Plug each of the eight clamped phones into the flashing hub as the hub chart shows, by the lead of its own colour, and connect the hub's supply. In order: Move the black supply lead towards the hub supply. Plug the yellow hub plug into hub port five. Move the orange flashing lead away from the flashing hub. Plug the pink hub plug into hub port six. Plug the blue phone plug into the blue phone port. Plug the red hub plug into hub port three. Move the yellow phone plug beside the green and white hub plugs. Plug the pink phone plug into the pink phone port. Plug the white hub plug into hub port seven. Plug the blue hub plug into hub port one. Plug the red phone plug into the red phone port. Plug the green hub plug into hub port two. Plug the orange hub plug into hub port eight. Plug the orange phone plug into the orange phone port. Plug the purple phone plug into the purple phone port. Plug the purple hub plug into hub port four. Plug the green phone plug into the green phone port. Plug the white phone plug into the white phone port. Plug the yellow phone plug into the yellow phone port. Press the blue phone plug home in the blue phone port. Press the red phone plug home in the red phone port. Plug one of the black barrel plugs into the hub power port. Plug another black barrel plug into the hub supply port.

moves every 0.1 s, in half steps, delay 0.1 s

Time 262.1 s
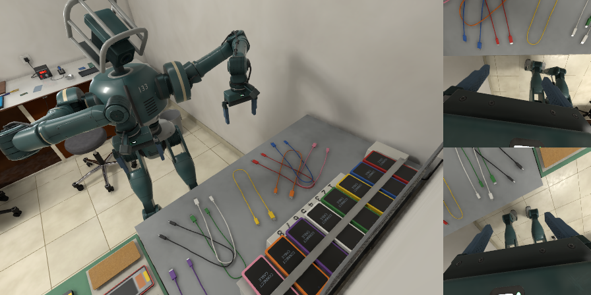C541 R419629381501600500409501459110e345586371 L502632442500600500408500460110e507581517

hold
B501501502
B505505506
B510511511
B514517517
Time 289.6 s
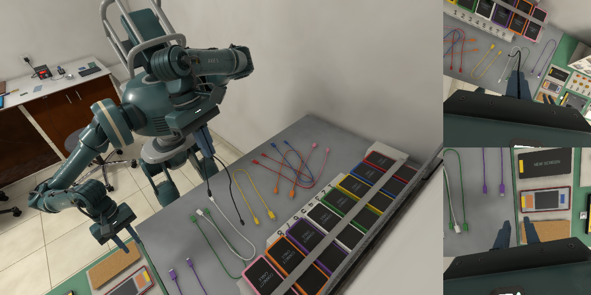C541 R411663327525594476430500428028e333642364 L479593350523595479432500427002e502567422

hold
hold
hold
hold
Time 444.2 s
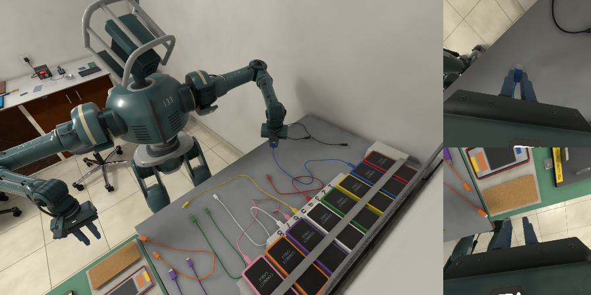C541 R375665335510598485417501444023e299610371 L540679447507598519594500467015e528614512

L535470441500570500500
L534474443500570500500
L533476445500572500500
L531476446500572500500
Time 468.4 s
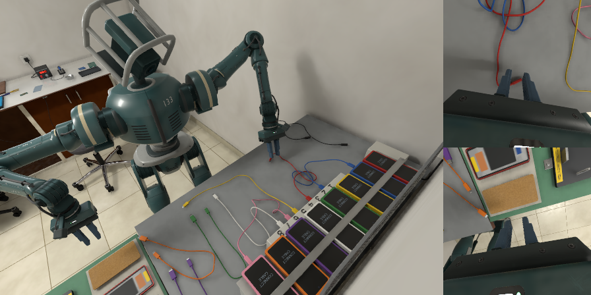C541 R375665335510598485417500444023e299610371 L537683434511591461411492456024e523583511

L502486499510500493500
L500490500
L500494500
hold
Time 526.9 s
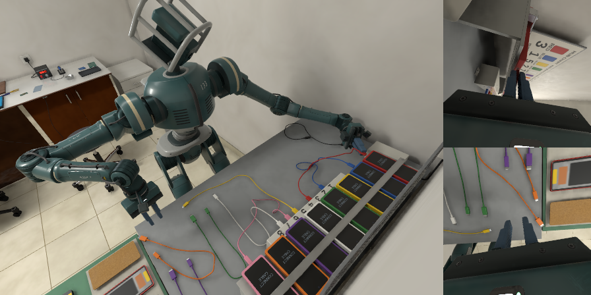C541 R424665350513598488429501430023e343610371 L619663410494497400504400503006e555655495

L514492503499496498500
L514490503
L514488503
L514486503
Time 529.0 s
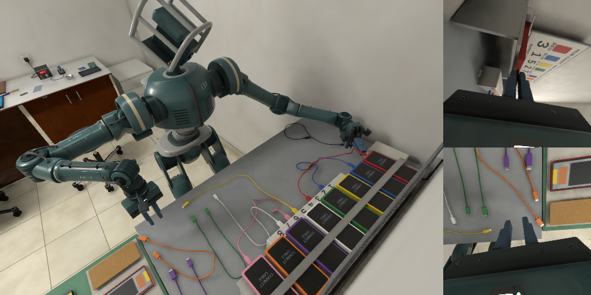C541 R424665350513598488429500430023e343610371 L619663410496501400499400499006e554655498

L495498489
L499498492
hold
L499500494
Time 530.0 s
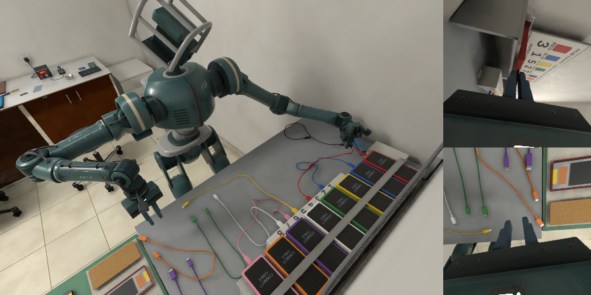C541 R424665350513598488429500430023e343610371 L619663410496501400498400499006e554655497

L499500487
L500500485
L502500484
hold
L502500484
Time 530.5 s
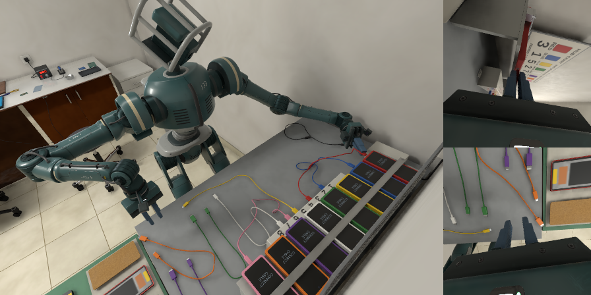C541 R424665350513598488429500430023e343610371 L619663410495501400498400499006e555655497

hold
hold
L502500484500500500500
L502500484500504500500
L504500483500510500500
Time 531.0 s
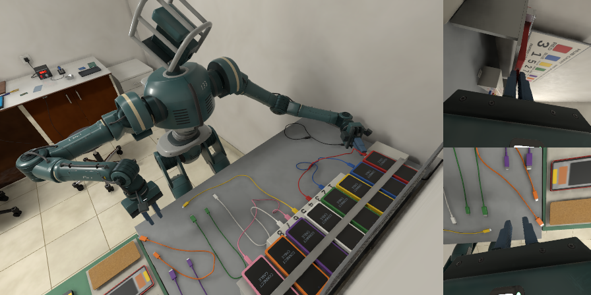C541 R424665350513598487429500430023e343610371 L620663410495501400498400499006e555655496

L504498483500512500500
L502498484500510500500
L499498487500506500500
L500498485
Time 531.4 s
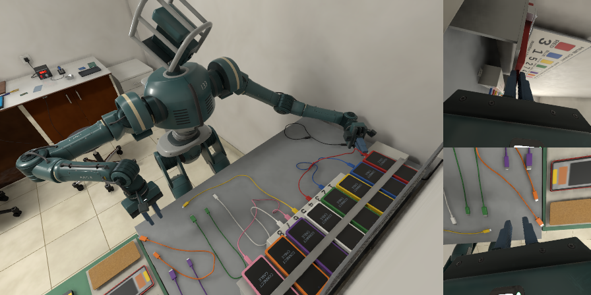C541 R424665350513598488429500430023e343610371 L620663409487502401498400498006e558650490

hold
hold
L500498485
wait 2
L501502497500500500500
hold
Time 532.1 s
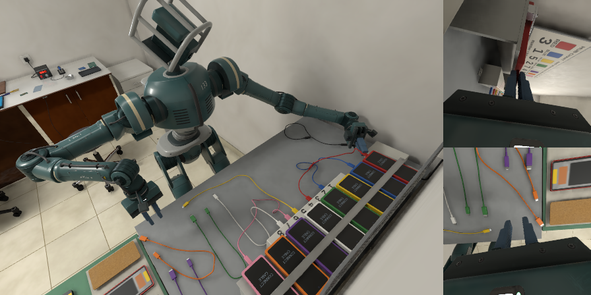C541 R424665350513598488429500430023e343610371 L620663409486502401498400498006e559649489

hold
hold
L500500500
hold
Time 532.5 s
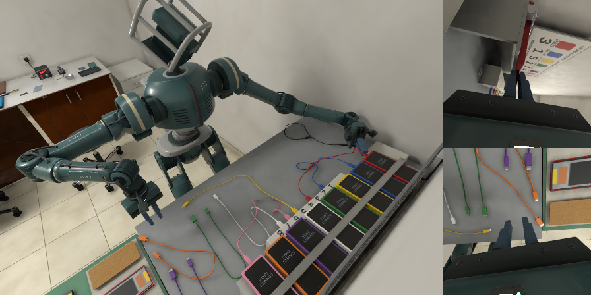C541 R424665350513598488429501430023e343610371 L620663409486502401498400498006e559649489

hold
hold
L501500493496498502512
L502498488495498504500
L501496508497498503500
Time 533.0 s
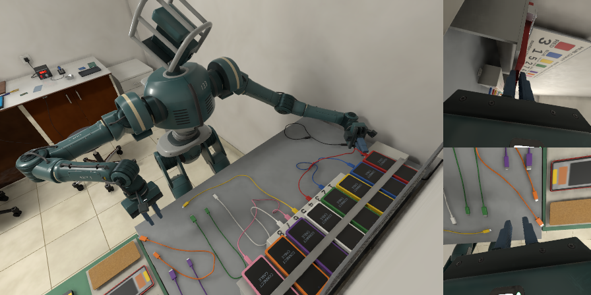C541 R424665350513598488429501430023e343610371 L621663409487500401499400500013e559649489

L500494535501500497500
L497490545518508477500
L494484537536516457500
L492484527547520447500
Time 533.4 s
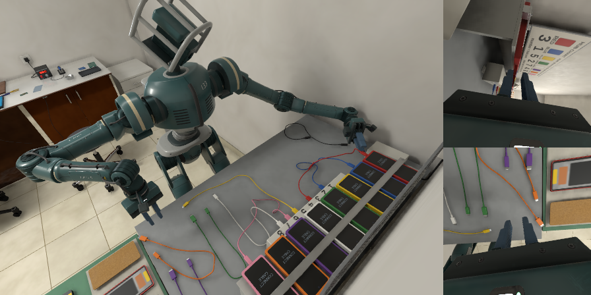C541 R424665350513598488429500430023e343610371 L620662415484510402489401492018e559649494

L492486521553520445500
L492486517555518446500
L491486515558516447500
L491486515559516449500
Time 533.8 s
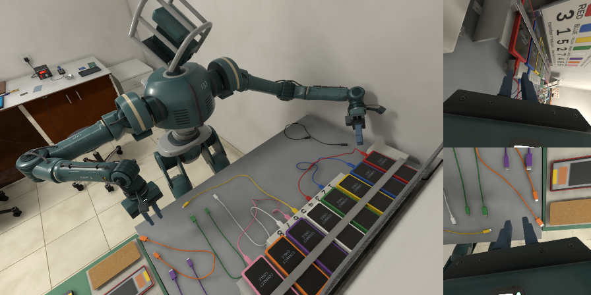C541 R424665350513598488429500430023e343610371 L618659419484554417449424460018e563640503

L493486514561514450500
L491484515562510452500
L489482515561506455500
L492484517552502463500
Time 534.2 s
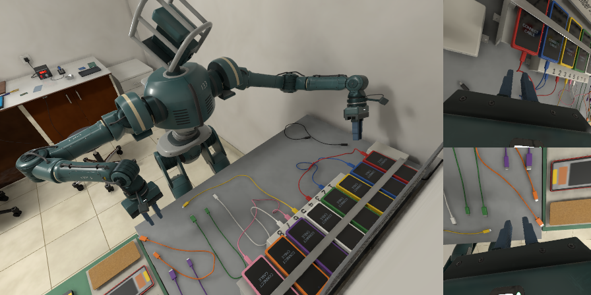C541 R424665350513598488429500430023e343610371 L616655423509589456423478440018e567628504

L492486512538502473500
L496492506522502484500
hold
hold
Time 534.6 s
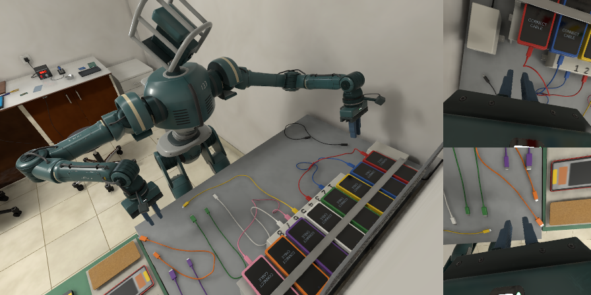C541 R424665350513598488429501430023e343610371 L615653424521594472421500439018e568626501

hold
hold
L497502499
hold
hold
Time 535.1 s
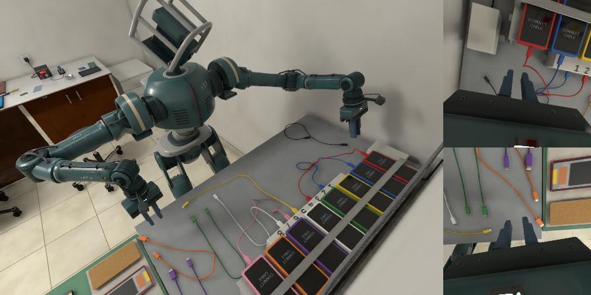C541 R424665350513598488429501430023e343610371 L615654424521594472421500439018e567627501

hold
L479506507500500500506e499494522
L453512518500502500500
L421518534499506498500
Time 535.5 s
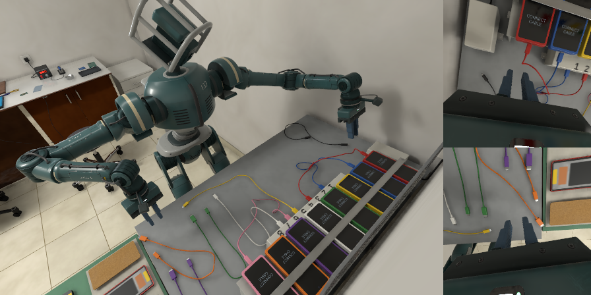C541 R424665350513598488429501430023e343610371 L611654425521594472421500439024e567626503

L394522543500510500500
L380528549500514500500
L376530551500516500500
L381528548501514502500
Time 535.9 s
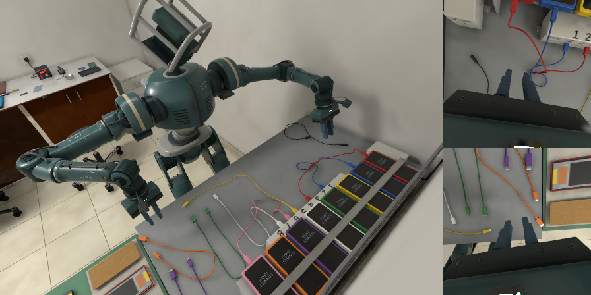C541 R424665350513598488429501430023e343610371 L585661436519594470415501447024e561619526

L394524541501510502500
L426518529
L457512516
L480506509
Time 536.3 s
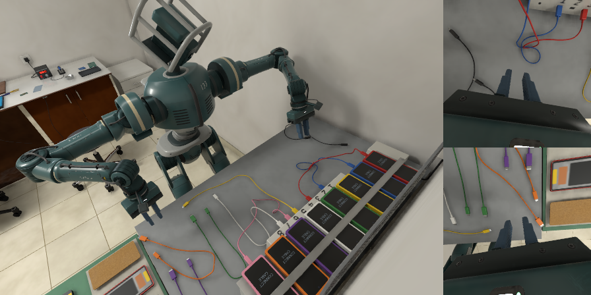C541 R424665350513598488429501430023e343610371 L569664443518594470413500451024e558610534

L491502504
L496500502
hold
hold
hold
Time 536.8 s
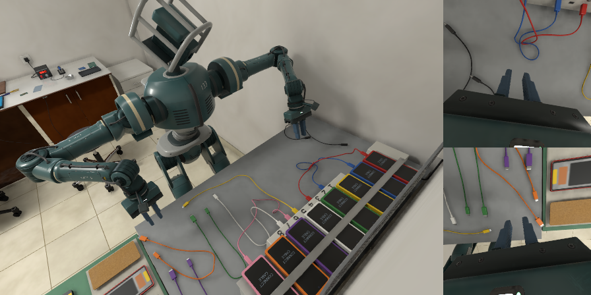C541 R424665350513598488429501430023e343610371 L567665443517594470413500451024e557608535

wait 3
L503498501
hold
L500500500
hold
B500498500
B501492500
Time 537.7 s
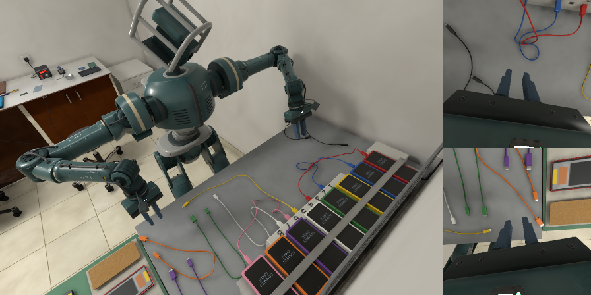C541 R424665350513598488429501430023e343610371 L567665443517594470413500451024e557608535

B501484500
B501476501
B502471501
B502470501
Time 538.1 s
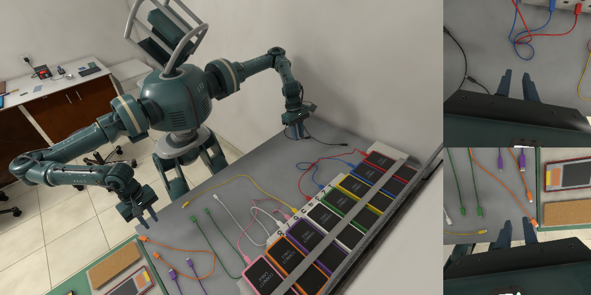C541 R419665346513598488429500430023e338610367 L563665440517594470413500451024e552608531

B502472501
B501476501
B501483501
B500492500
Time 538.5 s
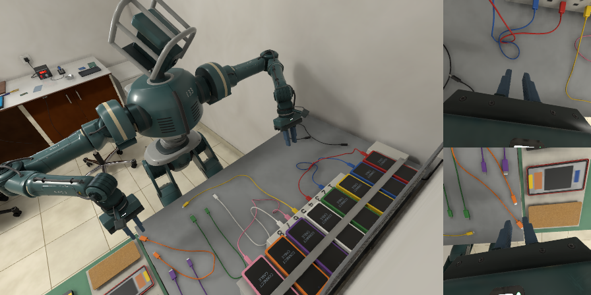C541 R410665338513598488429501429023e329610359 L553665432517594470413500450024e543608524

hold
hold
hold
hold
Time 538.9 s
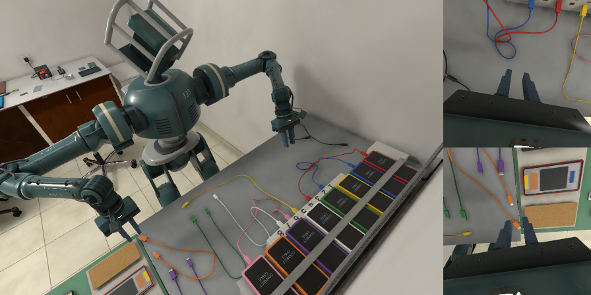C541 R409665337513598488429501429023e328610358 L552665431517594470413500450024e541608522

hold
hold
L485502489500502500504
L464504476500506500500
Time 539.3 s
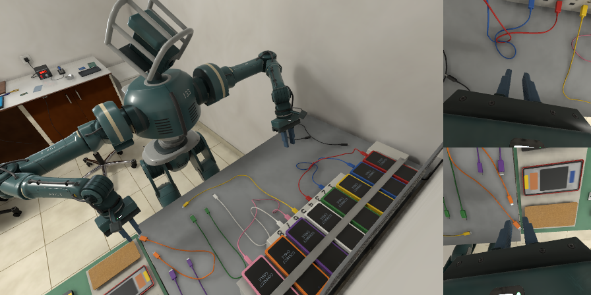C541 R409665337513598488429500429023e328610358 L552665431517594470413500450024e541608522

L443506461500522500500
L430508451500538500500
L422508448500552500500
L422508448500560500500
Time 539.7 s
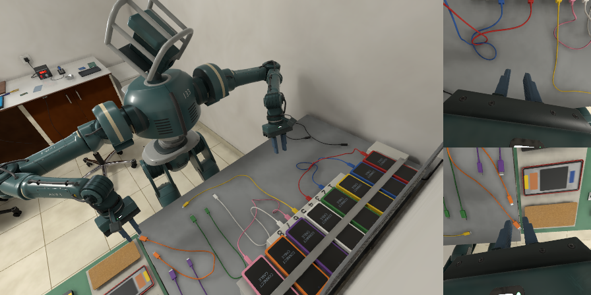C541 R409665337513598488429500429023e328610358 L539666422511594467405500469028e545618516

L424508449500562500500
L428510452501564502500
L430508453501566502500
L434508456500568500500
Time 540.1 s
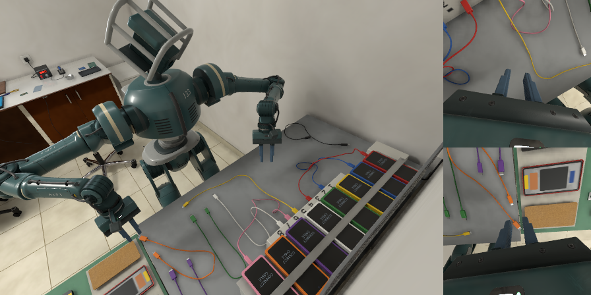C541 R409665337513598488429500429023e328610358 L523668412495594466401500516028e548631502

L435508458500570500500
L435506458500570500500
L436506457500570500500
L437506459500570500500
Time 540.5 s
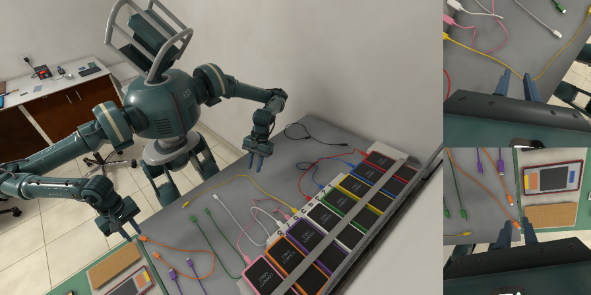C541 R409665337513598488429500429023e328610358 L507669401477594475427501568028e548641481

L437506459500570500500
L437506459500570500500
L437508459500570500500
L437508459500570500500
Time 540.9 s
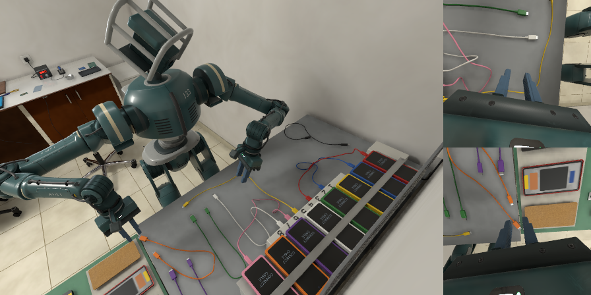C541 R409665337513598488429500429023e328610358 L494671392468594490471500596028e544644461

L437506459500568500500
L436506457500568500500
L434506456500568500500e457484408
L432506457498568501500e459464407
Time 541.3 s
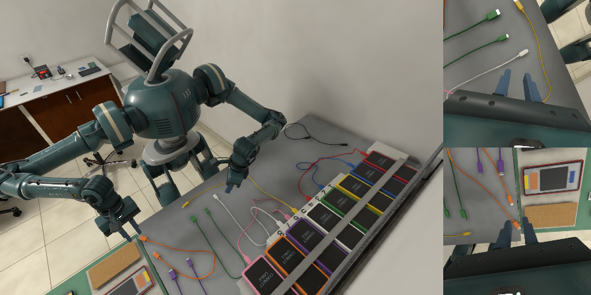C541 R409665337513598488429500429023e328610358 L482672385467594506516500599028e538644446

L429506456498566501500e452462412
L428508452500564500500
L424508449500560500500e422468413
L422510448498556501500e418458419
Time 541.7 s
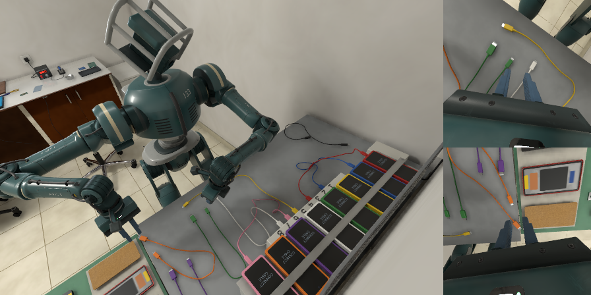C541 R409665337513598488429500429023e328610358 L466674375473594521561499579028e526637426

L428516452498546501500
L437522459498532501500
L459522474498516501500
L479520485
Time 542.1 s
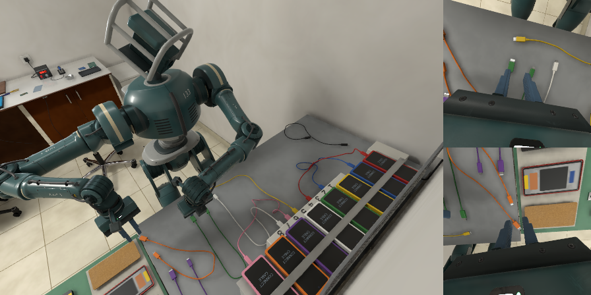C541 R409665337513598488429500429023e328610358 L452677365481594528582500557028e508631411

L491514493
L496508495
hold
hold
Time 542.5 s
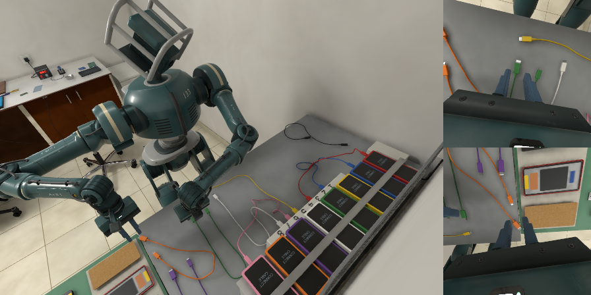C541 R409665337513598488429501429023e328610358 L450680364480594528582500557028e504632410

hold
L500500500
hold
L499500503
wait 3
